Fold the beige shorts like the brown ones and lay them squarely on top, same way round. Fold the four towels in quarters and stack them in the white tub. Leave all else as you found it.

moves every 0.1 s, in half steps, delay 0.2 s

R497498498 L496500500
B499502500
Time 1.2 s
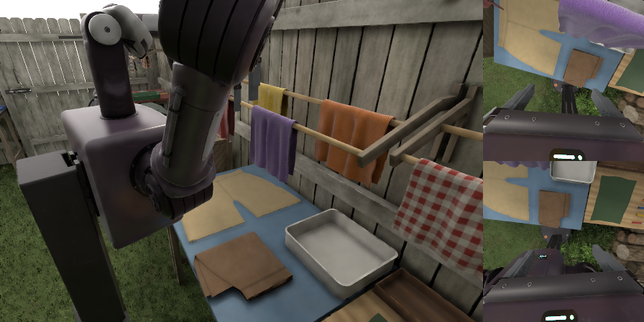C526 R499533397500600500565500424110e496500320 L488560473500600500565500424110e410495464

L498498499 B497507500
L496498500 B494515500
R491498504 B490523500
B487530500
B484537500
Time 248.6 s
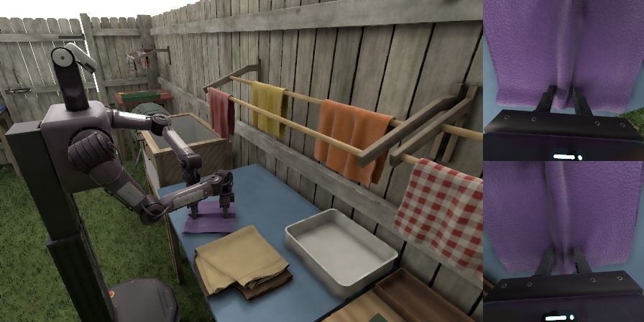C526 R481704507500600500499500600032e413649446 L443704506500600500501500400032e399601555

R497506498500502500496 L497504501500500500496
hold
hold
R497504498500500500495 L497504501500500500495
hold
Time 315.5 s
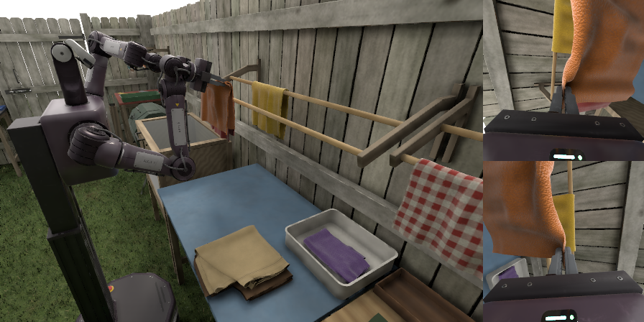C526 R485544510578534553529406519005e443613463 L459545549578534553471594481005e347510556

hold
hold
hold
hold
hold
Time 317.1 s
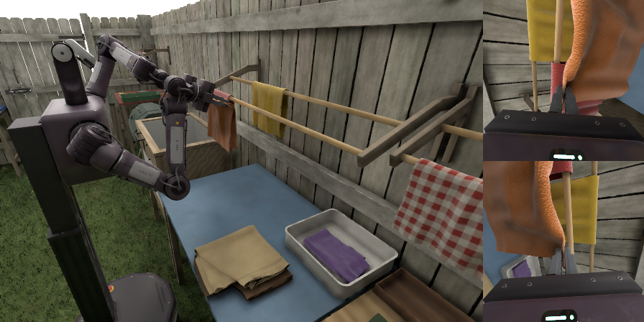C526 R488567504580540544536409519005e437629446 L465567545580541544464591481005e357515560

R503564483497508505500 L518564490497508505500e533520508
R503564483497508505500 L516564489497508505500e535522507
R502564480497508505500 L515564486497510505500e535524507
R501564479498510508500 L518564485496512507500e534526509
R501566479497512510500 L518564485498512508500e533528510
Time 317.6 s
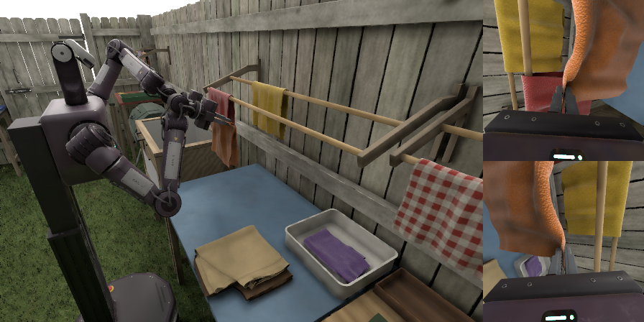C526 R489585499581546537542411519005e431636432 L470585542581546537458589481005e366520561

R501566479497514510500 L518568485498512508500e534530509
R502568478497514510500 L519568483497514510500e533532508
R500568477499514509500 L520566482497514510500e533532508
R500566477499512509500 L518566481497514510500e535534504
R497564477497512510500 L517566482498514508500e533534503
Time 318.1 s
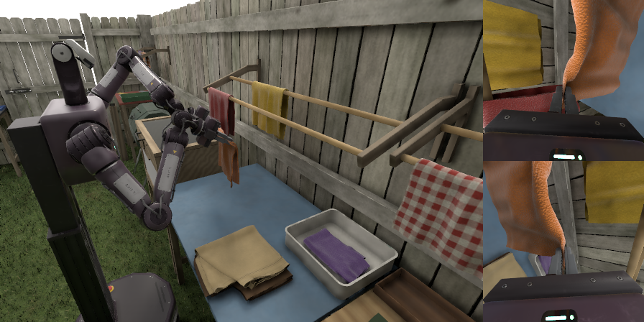C526 R491604493580554526551416516005e427637417 L476604537581553526449585484005e375528563

R497564477497514510500 L519564483498514508500
R501562479497514510500 L521562484497512510500
R500560481497512510500 L521560484498512511500
R499556483498512508500 L521556489499514509500
R499552486499512509500 L520550491498514508500e523548516
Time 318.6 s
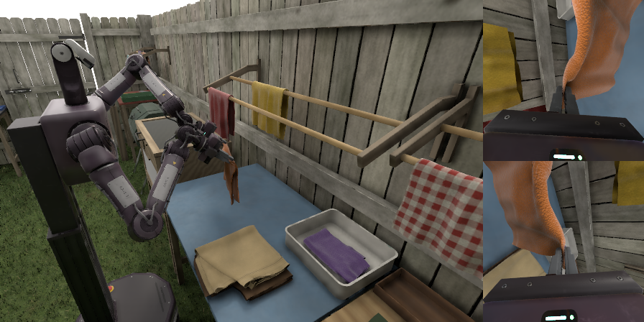C526 R491622487578561515560421511005e424635406 L483622532578560515441580489005e383537564

R502546489499512509500 L518546492498512508500e523550516
R504544493499510506500 L521544496500508504500e523552512
R509542493499508502500 L524542495499508502500e522552511
R509542496501506503500 L525542496498508503500e522548502
R514538497500506504500 L526538499500508504500e520538493
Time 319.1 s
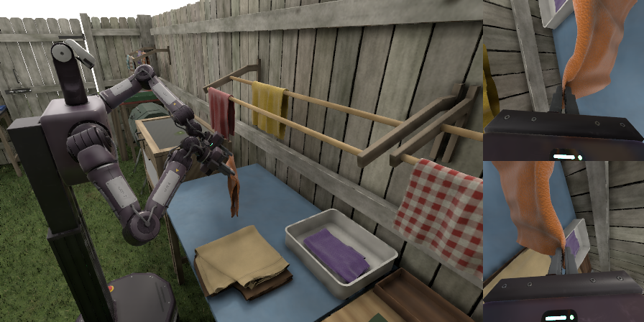C526 R493636483575566506566425505005e423634402 L490636530575565507435576495005e389550567

R514536499500508504500 L526536499500508504500e519542495
R517534503501508503500 L527534502501508503500e518552501
R518532506501506503500 L526534504501506503500
R519528507500506504500 L526530506500506504500
R518524506500508504500 L526524504500508504500e515540490
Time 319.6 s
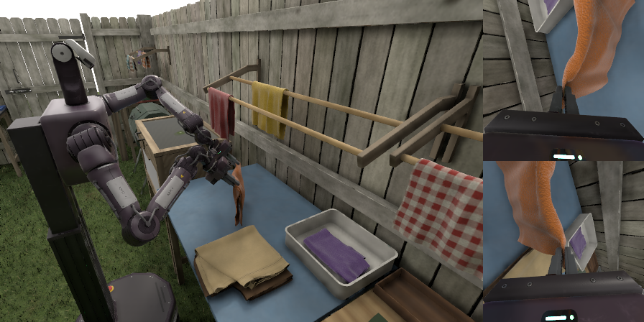C526 R498647483573568501568427501005e423636405 L498647530573568501432573499005e394561566

R509514505 L515514502
R501504503
hold
hold
hold
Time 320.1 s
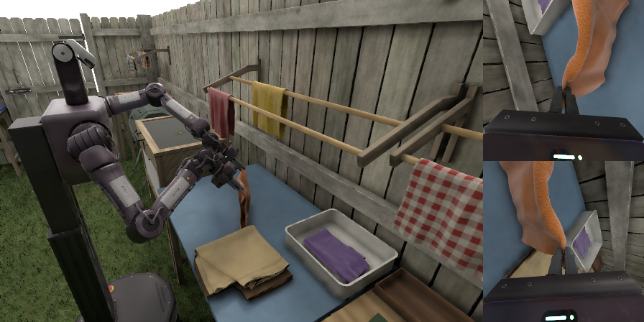C526 R502652484571570498570429498005e423636408 L503652531572570498430572502005e395566565

hold
R499498502 L499500502
R501498503 L501500503
hold
R497498501
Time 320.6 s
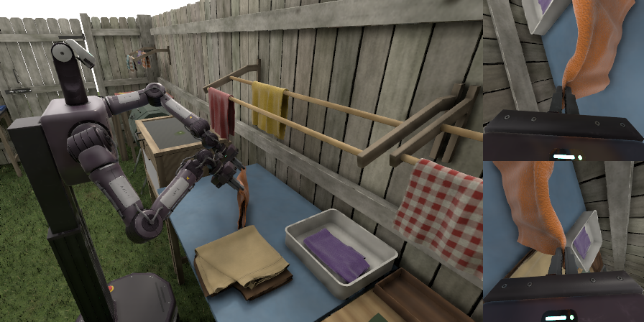C526 R502652484571570498570429498005e423636408 L503652531572569498431572502005e396566565

hold
hold
hold
L496498502
hold
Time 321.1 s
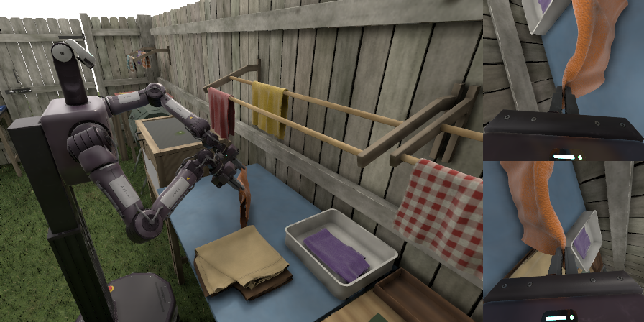C526 R502652484572570498570428498005e423636408 L503652531572569498431572502005e396566565

hold
hold
hold
hold
hold
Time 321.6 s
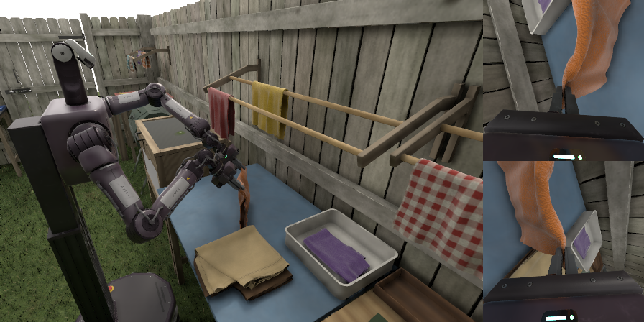C526 R502652484571570498570428498005e423636408 L503652531572569498431572502005e396566565

hold
hold
hold
hold
hold
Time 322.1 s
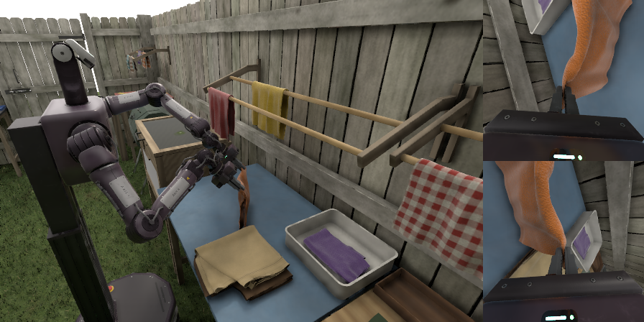C526 R502652484571570498570428498005e423636408 L503652531572569498431572502005e396566565

hold
hold
hold
hold
hold
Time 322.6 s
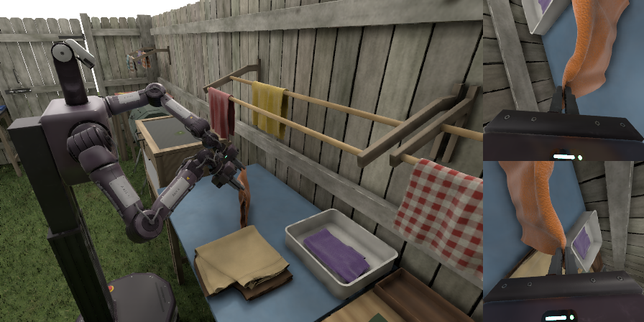C526 R502652484571570498570428498005e423636408 L503652531572569498431572502005e396566565

hold
hold
hold
hold
hold
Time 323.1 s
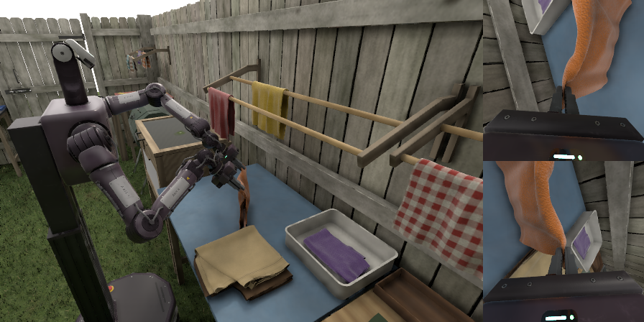C526 R502652484571570498570428498005e423636408 L503652531572569498431572502005e396566565

hold
hold
R486514501 L486514501501500503500
R473528503501500503500 L474528501500500504500
R467526501500500504500 L467526501500500504500
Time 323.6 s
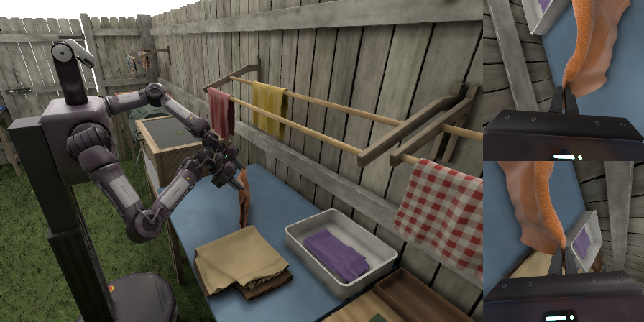C526 R501654484571570498570429498005e423636408 L503653531571570498430571502005e396567565

R465518500500502504500 L464518502
R464512502500502504500 L461514503501502503500
R463510504501500505500 L461512503501502505500e491516523
R462510501 L464510502501500505500e490514520
R462510501501500503500 L461510503500500504500e490504517
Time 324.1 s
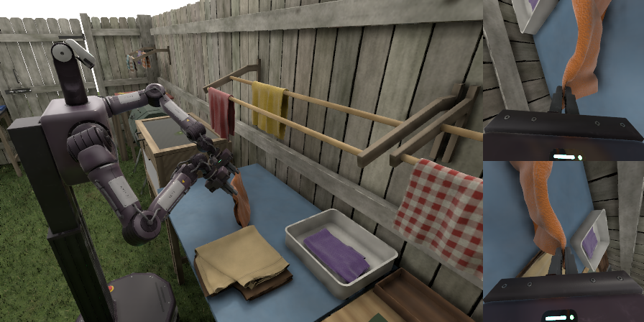C526 R492659484569573498573431498005e422635404 L494659531569572498428569502005e393568571

R462510501500500504500 L462510501500500504500e492502514
R461512503 L462512501e494500510
R463516504500500504500 L464516502501500503500
R464516502 L464516502500500504500
R463518504501500503500 L464520502500500504500
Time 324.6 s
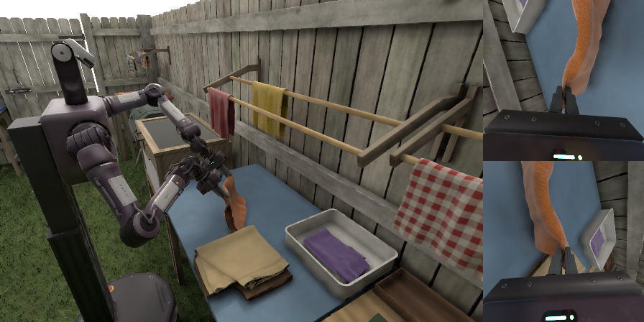C526 R483663484566575498575434498005e423632401 L484663531567574498426567502005e390568575

R464520502501500503500 L463522504501500503500
R464522502500500504500 L464524502501500503500
R466522503500500504500 L465522500500500504500
R477512503 L478512501
L492502502
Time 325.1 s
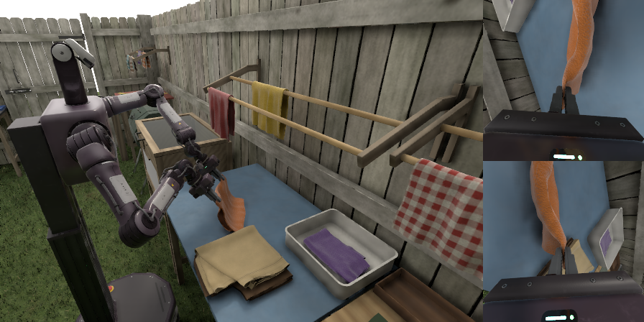C526 R474669484564577498577436498005e425630398 L475669532564577498423564502005e388570578

hold
R496500500
hold
R497498501
hold
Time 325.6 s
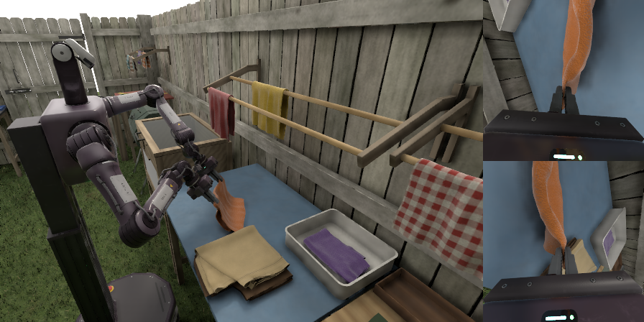C526 R473670484564577498577436498005e425629398 L474670532564577498423564502005e388570578

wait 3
R485514502 L486516501
R473532503501500498500 L472532500501500498500e492534514
R468538502 L467538501e490540517
R466534503499500497500 L467536504499500497500
R465534505 L468536502e488534516
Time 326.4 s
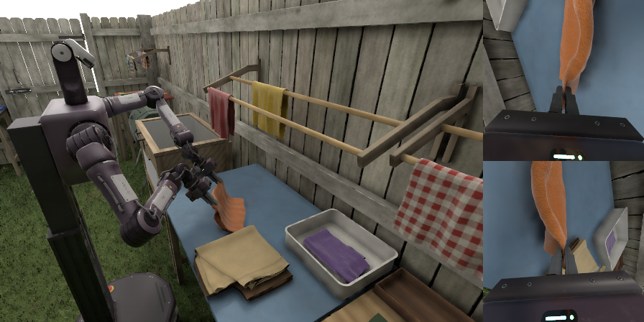C526 R470674485565576498576435498005e428627398 L471674531564577499424564502005e387576581

R467534501 L468536499e485540521
R464534502500500500500 L468532502499500497500e486534512
R464532502 L467532501e485532514
R468530502501500498500 L468530499e482536515
R466530503 L468530499501500498500e483534513
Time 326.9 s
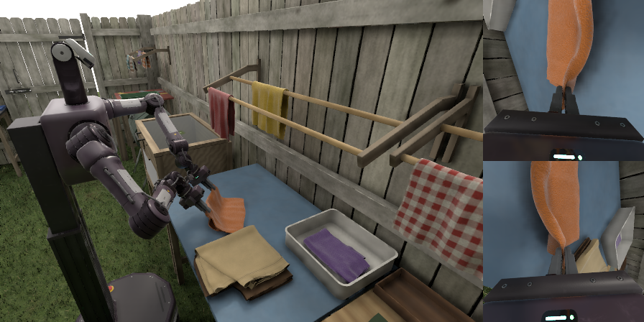C526 R462684485566575498575434498005e435621401 L463684532566575498425566502005e383584585

R464530502 L468530502e482534510
R462530501499500497500 L467530501499500497500e476538514
R464528502 L465528500e472538516
R467526501499500497500 L464526502500502496500e471538513
R465524500 L468522502500502496500e472534511
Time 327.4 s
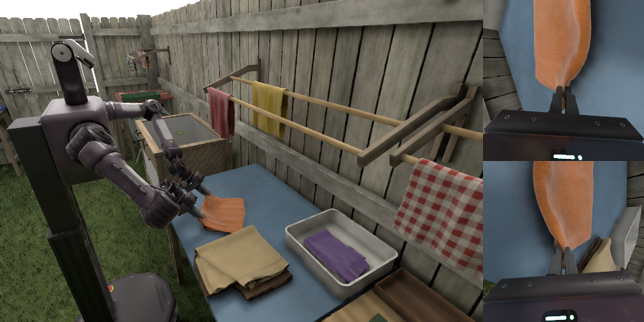C526 R453693485568573498573432498005e442618410 L454693532567574498426567502005e376594589

R469518500501500498500 L469520500499500497500e473532510
R470516499499500497500 L474516501499500497500e477526507
R475514499 L477514500e480520507
R477512500 L478512501501500498500e485520502
R478512498501500498500 L479510499e486516503
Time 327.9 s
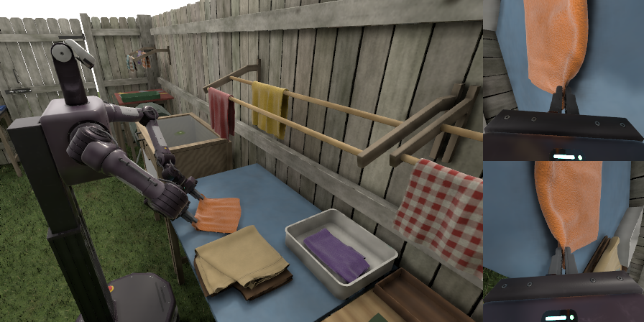C526 R445699486570572498572430498005e444618419 L447699533569572498428570502005e369602592

R482508499 L482508499501500498500e486514503
R486504501 L484506500e487514502
L489502498
R494500499 L497500498498500499500
L498500499
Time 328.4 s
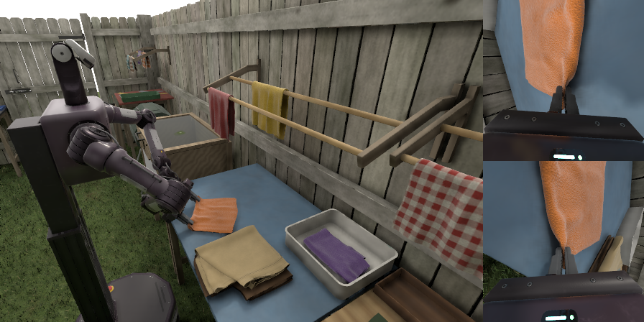C526 R441701486570571498571430498005e445619423 L442701533570571499429570502005e366605593

hold
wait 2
L499498497
R497500498
hold
hold
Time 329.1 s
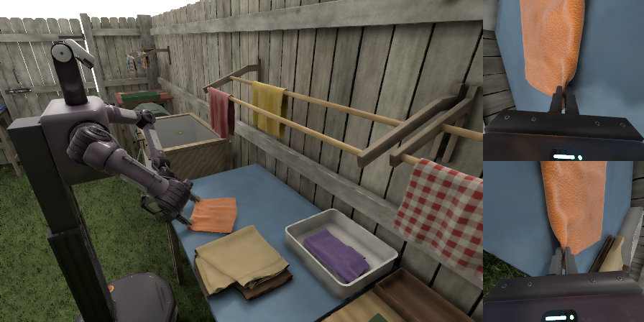C526 R441701486570571498571430498005e445619423 L442701533571571498429571501005e366605593

R498498499 L497498498
hold
R498498496 L496500502
R496498491 L498500508
R495498488 L497498510
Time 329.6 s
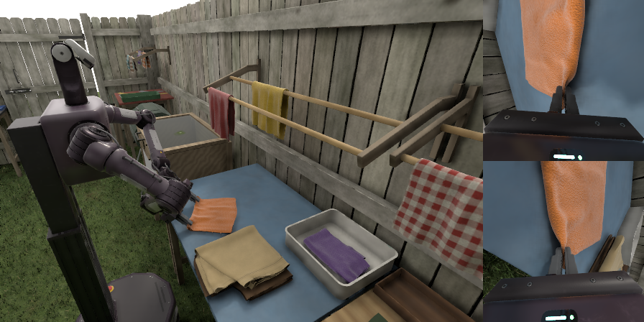C526 R441701485570571498571430498005e445619423 L442701533570571498429570501005e366605593

R497500489 L497498510e488504505
R495498492498500499512 L496498507500500500512e488506505
R495494497 L496496502e493502503
R496492500501500498529 L497490501501500498529
R497490498 L497488501
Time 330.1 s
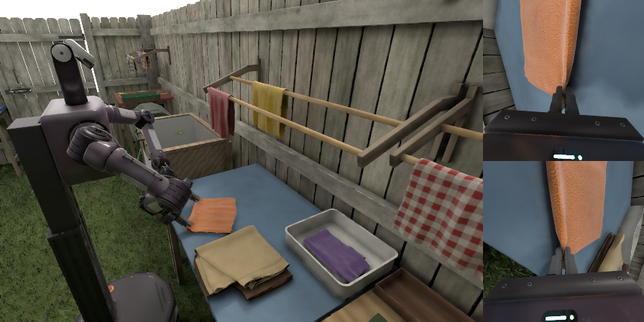C526 R440701483570571498571430499005e446618423 L442701535570571498429570501005e363606594

R494490499500500500521 L496492500500500500523
R491492499 L494494499
R491494499e499502506 L489494498
R489494498e501500510 L487494499
R486494501500500504504 L487492499500500504503
